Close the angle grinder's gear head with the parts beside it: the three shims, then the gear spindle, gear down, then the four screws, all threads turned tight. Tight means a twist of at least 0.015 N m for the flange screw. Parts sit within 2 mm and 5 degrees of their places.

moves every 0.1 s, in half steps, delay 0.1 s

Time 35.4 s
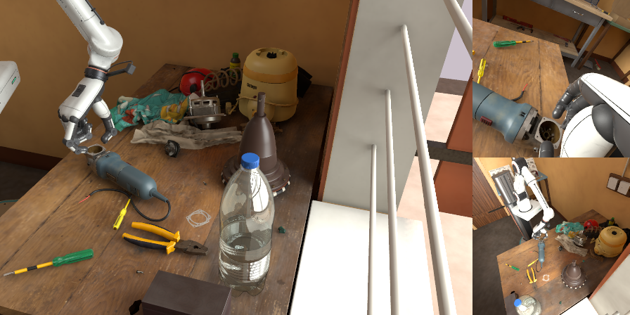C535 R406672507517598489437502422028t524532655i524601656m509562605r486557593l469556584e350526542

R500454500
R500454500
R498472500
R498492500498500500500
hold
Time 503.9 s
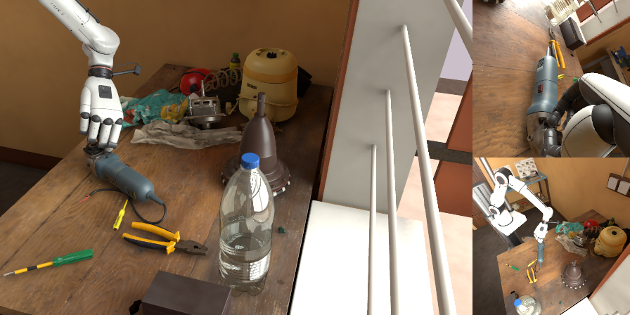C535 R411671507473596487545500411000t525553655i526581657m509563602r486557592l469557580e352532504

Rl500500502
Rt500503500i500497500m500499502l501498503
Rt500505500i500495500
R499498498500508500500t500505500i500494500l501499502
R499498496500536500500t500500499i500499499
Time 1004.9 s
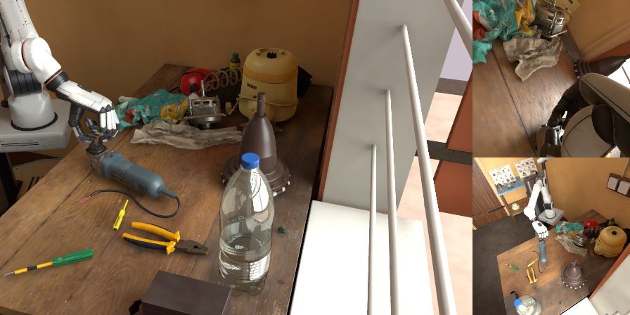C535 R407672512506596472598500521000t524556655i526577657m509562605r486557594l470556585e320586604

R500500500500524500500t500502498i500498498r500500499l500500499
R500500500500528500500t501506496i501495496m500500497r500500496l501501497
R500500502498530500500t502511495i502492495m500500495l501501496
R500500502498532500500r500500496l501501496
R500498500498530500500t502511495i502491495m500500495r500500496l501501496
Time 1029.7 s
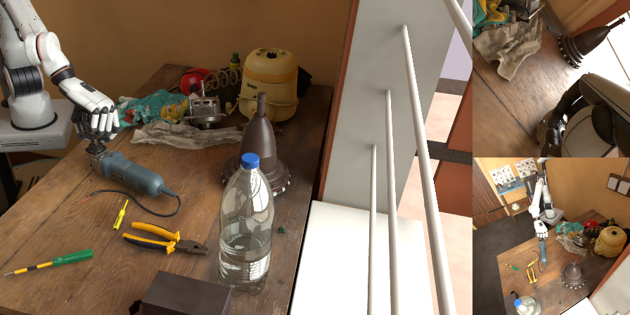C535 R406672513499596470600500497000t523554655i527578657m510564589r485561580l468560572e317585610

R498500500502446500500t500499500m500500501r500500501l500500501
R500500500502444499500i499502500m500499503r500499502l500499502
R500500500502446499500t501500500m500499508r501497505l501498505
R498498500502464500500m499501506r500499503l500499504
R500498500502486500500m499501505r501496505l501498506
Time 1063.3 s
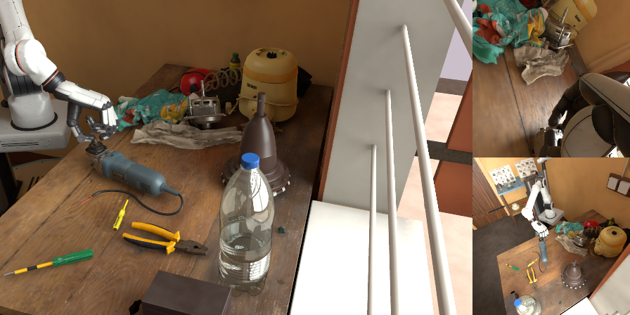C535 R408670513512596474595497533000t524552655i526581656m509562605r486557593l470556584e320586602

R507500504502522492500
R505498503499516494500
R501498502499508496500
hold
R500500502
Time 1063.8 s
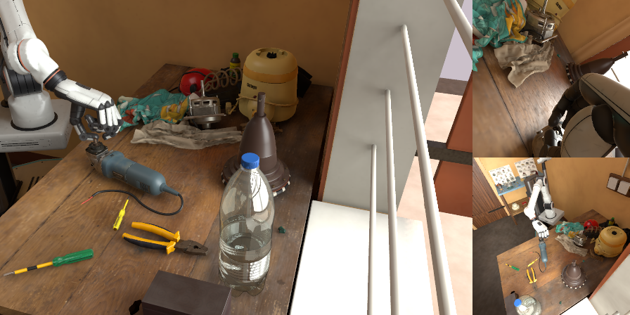C535 R409670514513595473598492518000t524552655i526581656m509562605r486557593l470556584e319585606

hold
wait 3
R502498500
hold
hold
hold
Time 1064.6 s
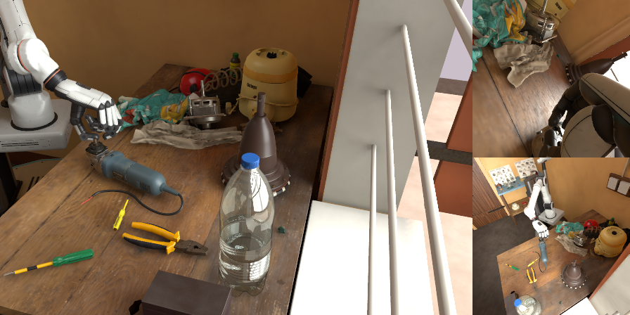C535 R409670514513595473598491518000t524552655i526581656m509562605r486557593l470556584e319585606

hold
R498500501
R498502501
R500502502
R500502502
R500502502
R500502500
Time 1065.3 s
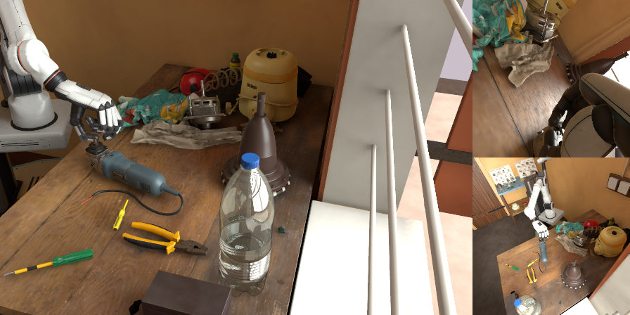C535 R409671514513595473598491518000t524552655i526581656m509562605r486557593l470556584e319585606

R500502500
R500502502
R500498502
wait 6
R500500500
R500502500
R500502502
R500498502
hold
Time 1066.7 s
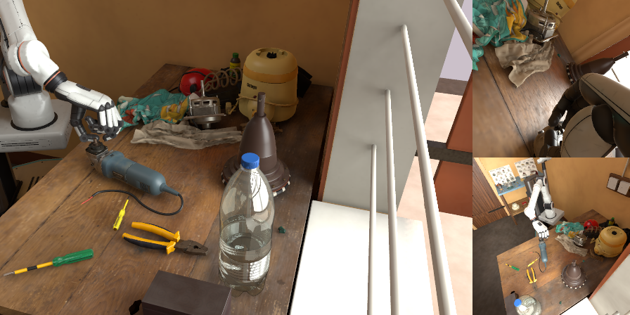C535 R409671514513595473598492518000t524552654i526581656m509562605r486557593l470556584e319585606

hold
hold
hold
hold
hold
R500502502
hold
R500498502
R500498500
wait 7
R500500502
R500502502
hold
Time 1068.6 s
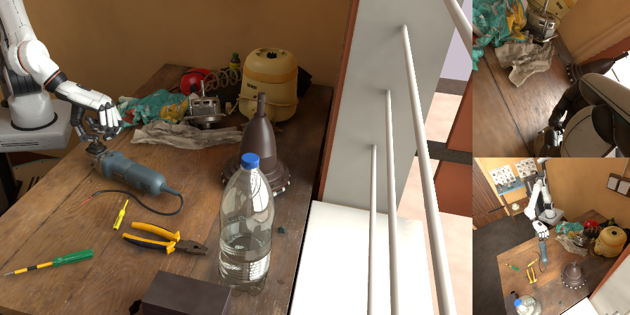C535 R409671514513595473598492518000t524553655i526581656m509562605r486557593l470556584e319585606

Rt500500501
hold
R500500500
hold
hold
hold
hold
R500500500
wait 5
R500498500
hold
Rt500499500
hold
hold
R496498499499500506500
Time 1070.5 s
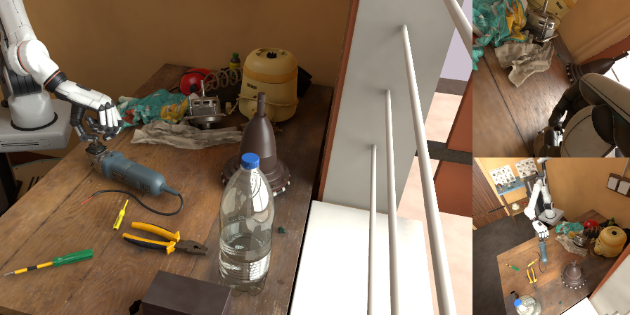C535 R409671514513595473598492518000t524552655i526581656m509562605r486557593l470556584e319585606

R491496496498500510500
R489496495498500510500
R491500496498498510500
hold
R498500500
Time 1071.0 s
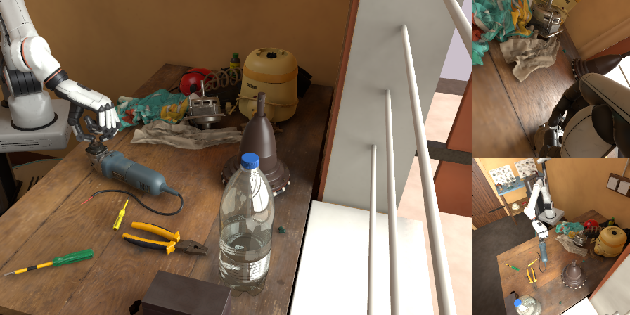C535 R407671512506596472598500519000t524552655i526581656m509562605r486557593l470556584e320586605

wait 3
R500500502
R500502502
R500502502
R500502502
hold
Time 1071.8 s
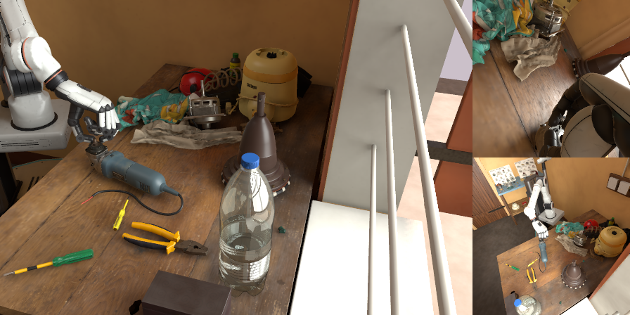C535 R407672512506596472598500519000t524552655i526581656m509562605r486557593l470556584e320586605

hold
hold
Rt500505500i500495500
hold
Rt500501500i500495500
Rt500500499i500500499
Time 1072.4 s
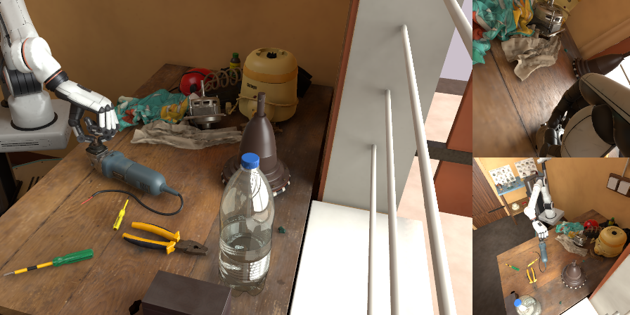C535 R407672512506596472598500519000t524554655i526577656m509562605r486557594l470556584e319586605

Rt500502498i500499499m500500497r500501498l500500498
Rt500504499i500498499m500499495r500500496l501500496
Rt500504499m500500495r500500496
Rm500500495r500500496l501501496
Rm500500496r500501496l500501497
Rt501506497i501496498m500500496r500501496l500501497
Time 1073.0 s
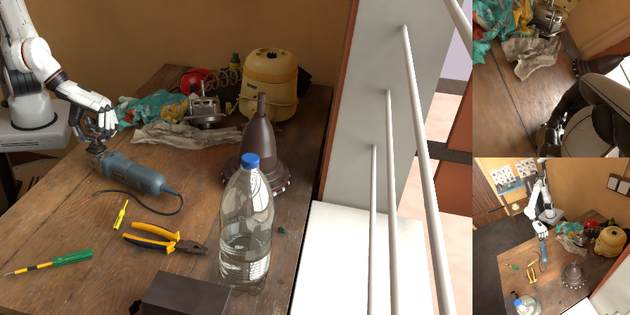C535 R407672512506596472598500519000t524555655i526576656m509562598r486557587l470557579e319586605

R498498500500502502500t501510495i501492496m500500496r500501497l500501497
R498498500500508502500t502511495i502491495m500500496r500501496l500501497
R500498500500518500500i502490495m500500496r500501496l500501497
R500500502498524500500m500501496l500501497
R500500502498526500500r500502498l500501498
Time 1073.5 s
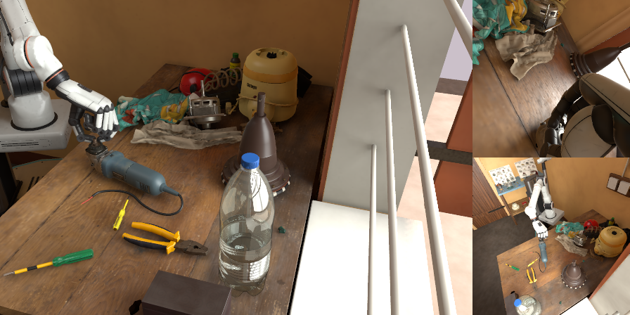C535 R406672512502596471600500507000t524555655i527576656m510563591r486558582l469558574e318585607

R500500502498526500500t502511494m500501498r500502498
R500500500500528500500
R500500502500522500500
hold
Rr499501499
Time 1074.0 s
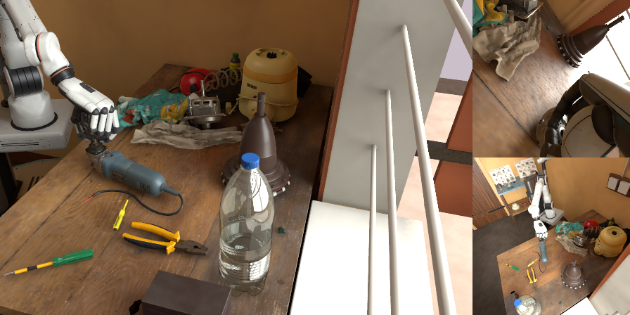C535 R406672512496596472599500487000t524555655i526576657m510564589r486560580l469559573e317584611

hold
hold
Rt501506497i501495497
R498500501500496500500t500499500i500499500
R498500501500480500500i500501500
R498500501500464500500t500498500i500502500
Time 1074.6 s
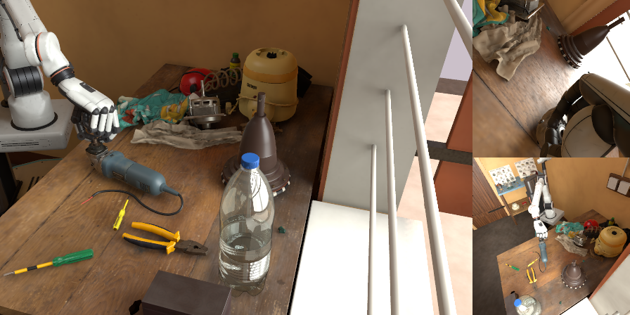C535 R406672512498596471600500494000t524555655i526577657m510564589r485561580l469559573e317585610

R498500500500456500500t500497500i500503500
R498498500500454500500t500498500i500502500
R498498500502454499500t501500500m500499507r501497504l501497504
R498498500502458499500t500501500i499501500m500497510r501496506l501497508
R499500498502474500500m499498511r500498509
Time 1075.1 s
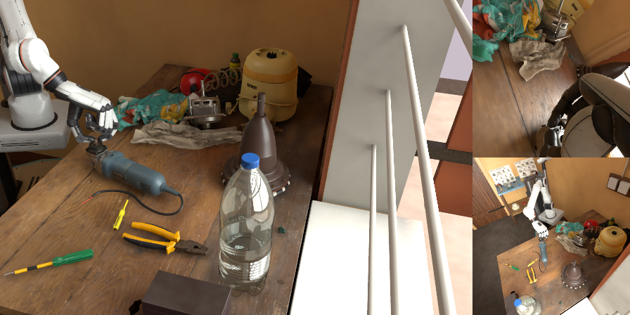C535 R406672512510595472594500535000t524553655i526580657m510562596r486558584l469556577e321586601

R500498500502492500500m499500503r500499505l500500503
Rm500500503r500500503l501500502
Rm500500503r500500503l501500502
Rt500503500i500497500m500501505r500500505l501500504
Rt501505500i501495500
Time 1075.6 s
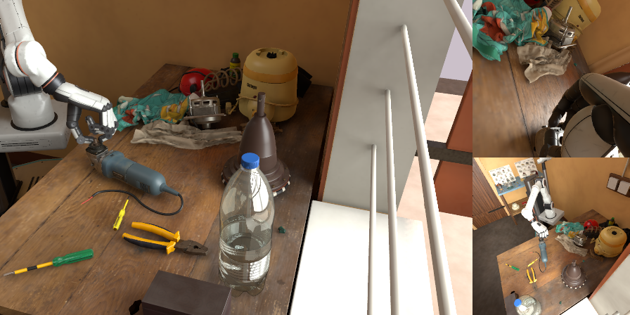C535 R407672512511596473592500538000t524554655i526580657m509561603r486557592l470556583e322587600

R500500500500504500500t501505500i501495500
R500500500500520500500t500500499i500499499
R501500502498536500500t500504497i500496497m500500499r500500498l500500499
R501500502498544500500t501507495i501493495m500500495r500500496l500500496
R501498502498546500500t502510495i502491495r500500496l501500496
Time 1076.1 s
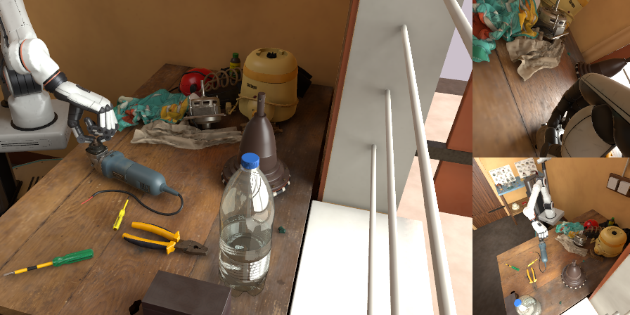C535 R406672512504596472599500516000t524556655i526577656m509562603r486557592l470556583e319585605

R500498502498546500500m500500495r500500496l501501496
R500498502498542500500m500500496r500500496l501501496
R500498502498526500500m500500496r499500496
Rm500500496r499501496l500501497
R500498502m500500496r500501496l500501497
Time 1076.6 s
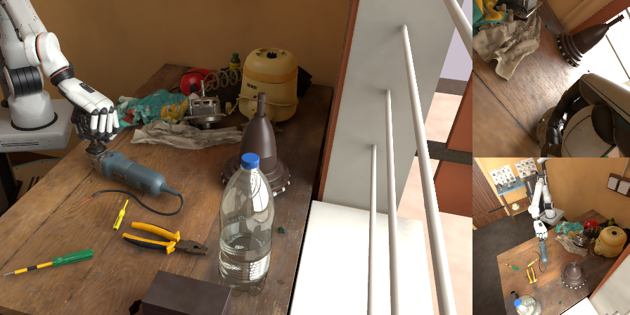C535 R406672512496596472599500486000t523556655i527577656m509562595r486557585l470557577e317584611

Rt503509495i501492496m500500496r500501496l500501497
Rt502506497i500495498
Rt500502499i500498499m500500501r500500501l500500501
R500498502500494500500t500499500i500501500m500500503r500499503
R500500502500478500500t500498500i500502500r500500502
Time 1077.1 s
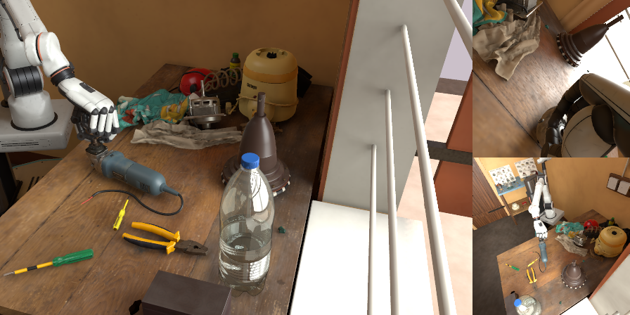C535 R406672512497596471599500488000t523556655i526577656m509562593r486557583l469558575e317584611

R500498502500464500500t500497500i500502500
R498498500500456500500m500500503r500500503l501498503
R498498500500454500500t501499500i500501500m500501505r499501505l501497504
R498500500502454500500m499501505r500500505l501498504
R500500500502458499500m499501505r500500506l501499503
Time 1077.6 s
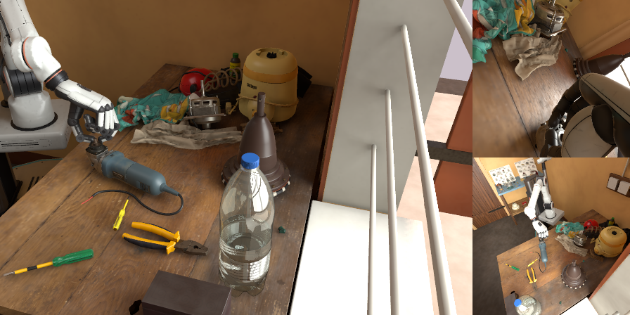C535 R407672513508595471596501528000t524553655i526580657m509563599r486558589l470555580e320586603

R498500500502474499500r500500503l500500502
R500500500502490500500m500500503r500500503l500500503
Rm500500503
Rl500500502
R498498501t501503500i500497500m500499502r500500501
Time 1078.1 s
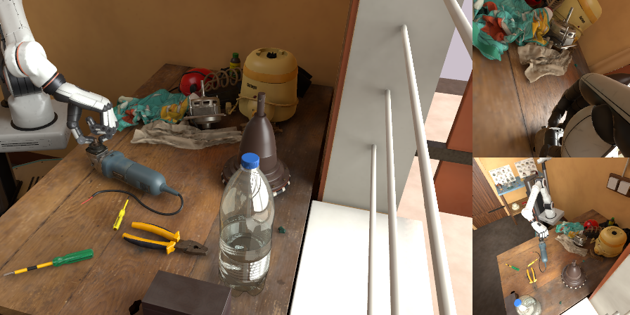C535 R407672512512596473592500539000t524553655i526580657m509563604r486557593l470555584e322587600

R498498501500502500500t500505500i500495500l500500501
R500498502500506500500t500505500i500495500
R500498502500522500500t500500499i500499500
R501500502500536500500t500502498i500497498m500500499r500500499l501501499
R501500502500544500500t501506496i501494496m500500496r500500496l501501497
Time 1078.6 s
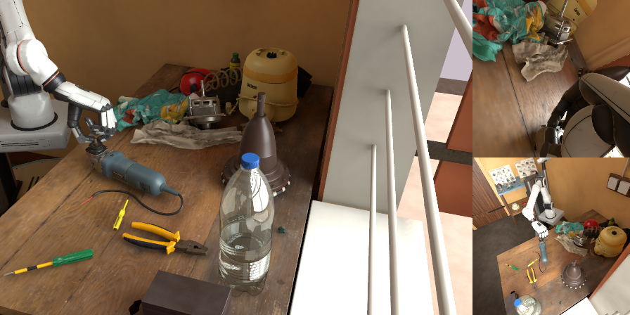C535 R406672512507596472597500524000t524556655i526577657m509561605r486557594l470555584e320586603

R500498500498548500500t502510495i502491494m500500495l501501496
R500498500498548501500m500500495r500500496l501501496
R500498502498542501500t503511495i502491495m500500495r500500496l501501496
R500498502498526500500m500500496r500500496
R500498502m500500496r499501496l500501497
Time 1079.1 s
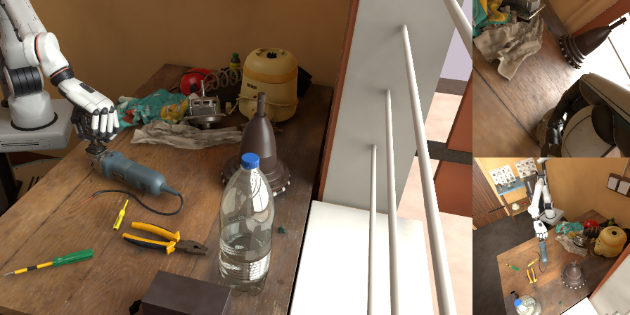C535 R406672512496596472599501486000t523556655i527577657m509562597r486557587l470557578e317585611

Rm500500496r499501496l500501497
R500498502498500500500m500500496r500501496l500501497
Rm500501496r500501496l500501497
hold
Rm500502498r499502498l500501498
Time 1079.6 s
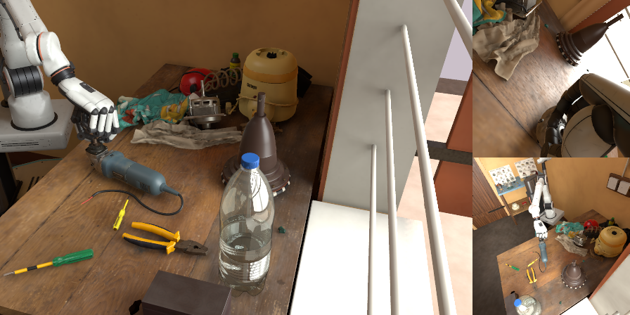C535 R406672512496596471599500486000t524556655i527577657m509563590r486559581l469559573e317584611

Rt502508496i501493496m500501499
Rt500503499i500497499m500500501r500500501l500500501
Rt500499500i500501500m500499501
Rt500498500i500502500
Rt500497500i500503500
Rt500497500i499503500m500499505r500499503l500499502
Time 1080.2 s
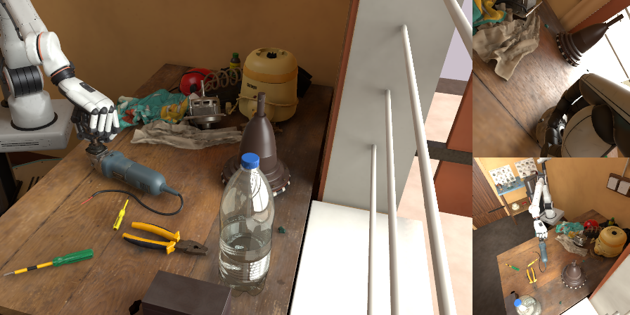C535 R406672512496596471599500486000t523554655i527579657m509563591r486559582l469559574e317584611

Rt501498500m500500508r500500505l502496505
Rm500499510r500499505l501497505
Rm500500503l500499503
Rm500500503r500500503l500500502
R500498502m500500503r500500503l501500502
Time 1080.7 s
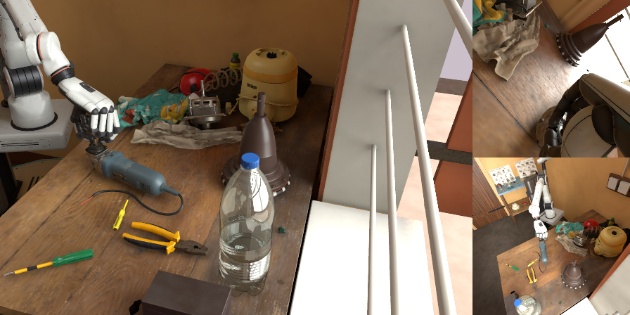C535 R406672512496596471599500486000t524552655i526581657m509562600r486558588l469556579e317584611

R500494502r500500503l501500502
R500490502m499500503r500500503l501500502
Rm499501503r500500503l500500503
hold
R500500500r500499502l500500502
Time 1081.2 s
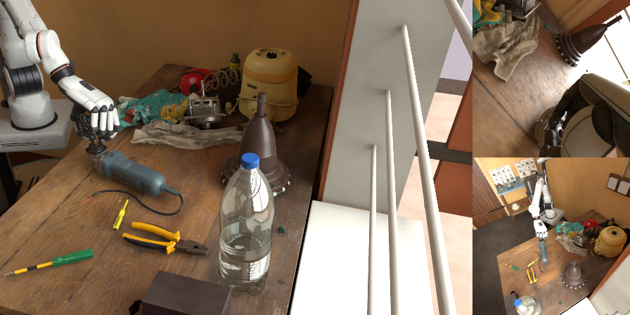C535 R406671512496596471599500486000t524552655i526581657m509562605r486558593l469556584e317584612

Rm500500501
R500494500t500497500i499502500
R500468500t500495500i499505500
R501438504i500504500
R509416525500498500500m499500500
R521414552502494500500
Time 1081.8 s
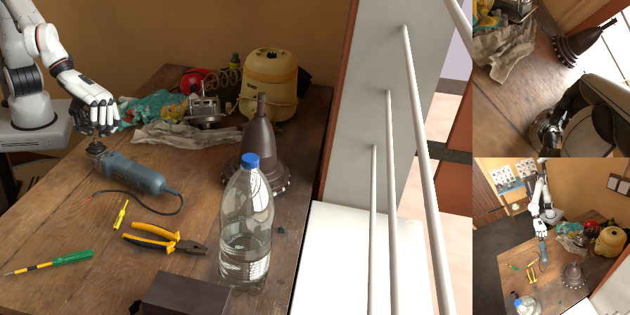C535 R406662513496596471599500486005t524548655i525586657m509562605r486557594l470556584e315584614

R534442584506490501500
R543478607508488500500
R547498618506488499500
R548500622506486499500
R550500622508486500500
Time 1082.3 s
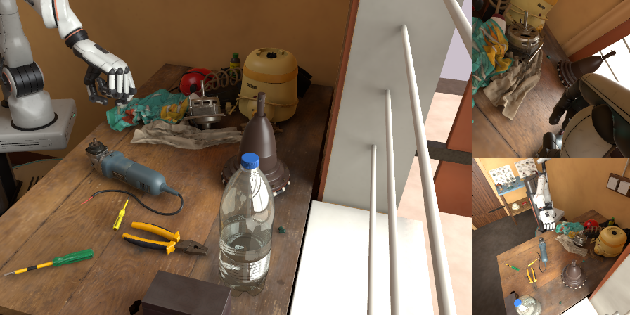C535 R417652539499597474600500496005t524547655i526586657m508562605r486557594l470556584e308584622

R550500620510486500500
R550500622510486500500
R548500620509486498500
R548500620509486498500
R548500620510486500500
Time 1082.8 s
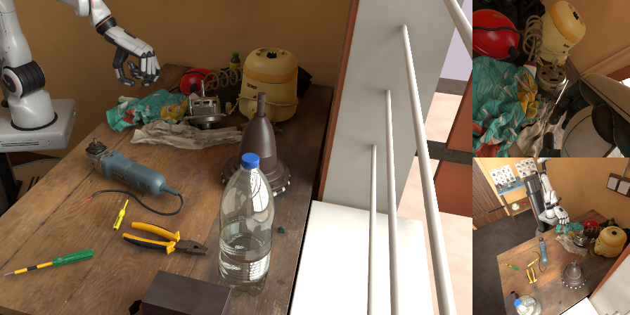C535 R430652572501598480600501509005t524547655i526586657m508562605r486557594l470556584e305584623

R549500618508486500500
R550500620509486498500
R550500620511486498500
R550500622510486500500
R548500620508486500500
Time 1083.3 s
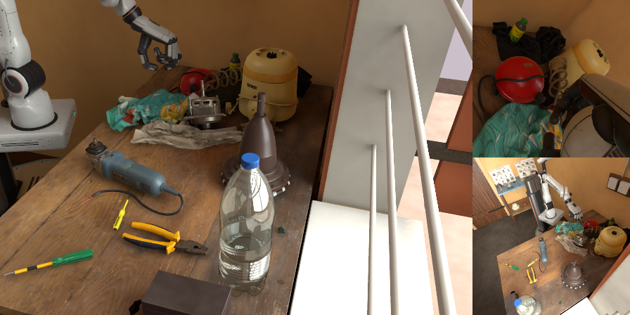C535 R444652605502599487598501521005t524547655i526586657m508562605r486557594l470556584e312584620

R548500620508486500500
R549502618510486500500i501500500
R549502618510486500500
R550500620510486500500
R550500620508486500500
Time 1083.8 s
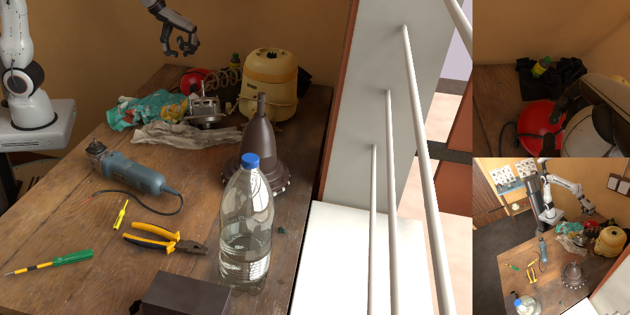C535 R457652638501600493594502534005t524547655i527586657m508562605r486557594l470556584e326585622

R550502619508486500500
R549508618510486500500
R540538602510490500500i499500500m501500500
R531574577506492499500
R517598541
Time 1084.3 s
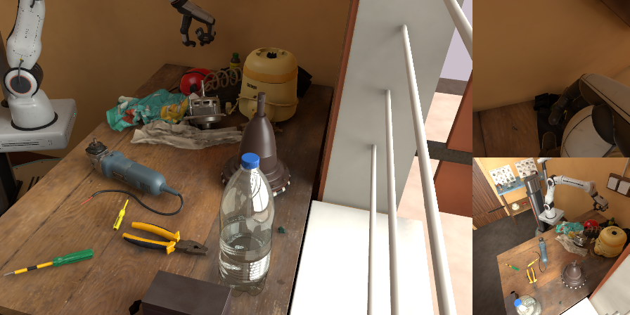C535 R469657668499600498590502544005t524547655i526586657m508562605r486557594l470556584e344591628

R503606513505498497500i499500500
R499590498
R499566496
R499536498
hold
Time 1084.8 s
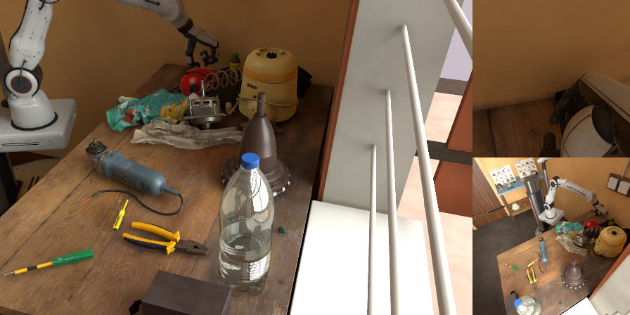C535 R471680672499600500589501546005t524547655i525586657m509562605r486557594l470556584e347592629

hold
hold
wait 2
R497498497
hold
R499498498
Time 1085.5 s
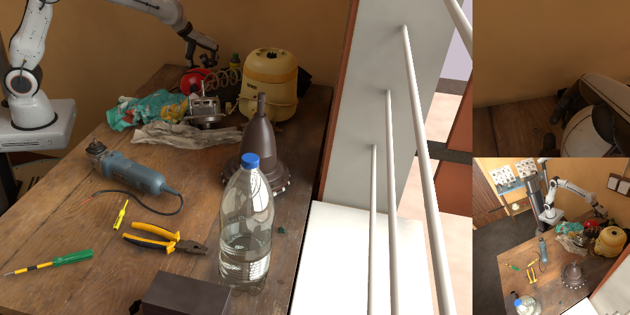C535 R471681672500600500589500546005t524547655i525586657m509562605r486557594l470556584e347592629

hold
hold
R493512511
R489524522500498500500
R491530521
R495526511500498500500
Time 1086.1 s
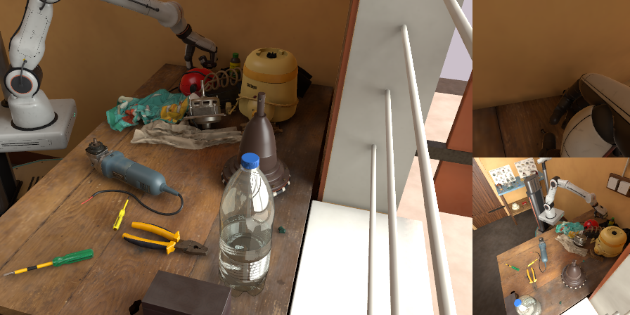C535 R470685675500600500588500547005t524547655i525586657m509562605r486557594l470556584e347592630

R497514503
hold
hold
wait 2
R498500500
R498504500
